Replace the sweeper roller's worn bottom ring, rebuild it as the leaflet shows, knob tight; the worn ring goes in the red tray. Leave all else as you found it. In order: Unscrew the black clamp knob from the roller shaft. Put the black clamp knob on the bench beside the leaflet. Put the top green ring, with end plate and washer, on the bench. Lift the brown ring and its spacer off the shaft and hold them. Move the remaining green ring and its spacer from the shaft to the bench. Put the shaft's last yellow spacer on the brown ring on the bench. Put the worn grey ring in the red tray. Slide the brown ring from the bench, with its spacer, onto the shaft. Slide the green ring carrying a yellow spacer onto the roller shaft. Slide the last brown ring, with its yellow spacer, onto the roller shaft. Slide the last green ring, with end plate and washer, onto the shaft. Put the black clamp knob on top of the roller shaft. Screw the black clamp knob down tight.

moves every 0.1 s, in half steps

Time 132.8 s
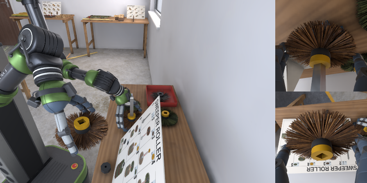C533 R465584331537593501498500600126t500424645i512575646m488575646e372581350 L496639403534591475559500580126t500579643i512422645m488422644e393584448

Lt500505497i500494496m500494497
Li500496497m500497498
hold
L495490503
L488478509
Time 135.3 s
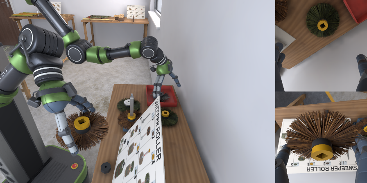C533 R465584331537593501498500600126t500424645i512576646m488575646e372581351 L542611419524592471576500565126t500585639i512416641m488416641e431570444

L496626499500508500500
L494614499500506500500
L494588499500504500500
L496560499
L496536499500502498500
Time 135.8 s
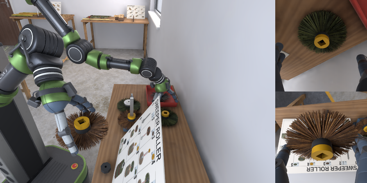C533 R465584331537593501498500600126t500424645i512576646m488575646e372581350 L542634419523593470579501561126t500585639i512416641m488416641e431570444

L496524499500502500500
L496516501
L498508500
L498502500
hold
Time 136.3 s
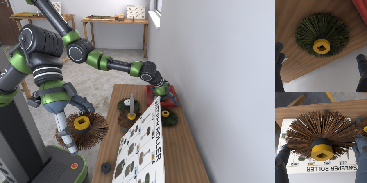C533 R465584331537593501498500600126t500424645i512576646m488575646e372581350 L542638419522593470579501561126t500585639i512416641m488416641e432569444

hold
hold
L500512500
L500526500
L500540500
L500546500
